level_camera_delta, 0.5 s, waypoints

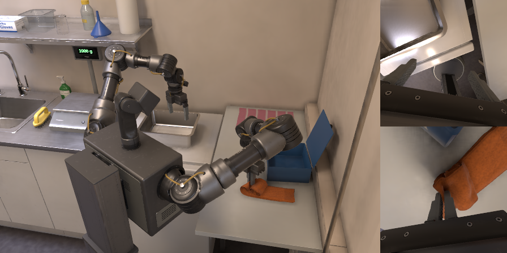R 233 1020 1122, 5 100 -5, 67 -7 -74, 6. L -92 842 1437, 5 100 -5, 67 -7 -74, 110. Base. Camera 1055, -2 54 84, 100 4 0

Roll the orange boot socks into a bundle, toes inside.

R532464484519470523494 L500500500500500500501
